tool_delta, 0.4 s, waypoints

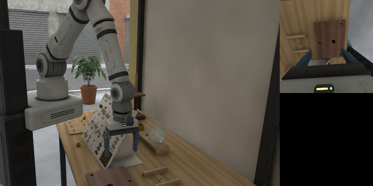R -55 399 786, 0 100 0, -90 0 -43, 100. Base. Camera 1293, 1 22 98, 100 -3 0

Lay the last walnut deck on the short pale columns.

R501501500500500500500 B512500500
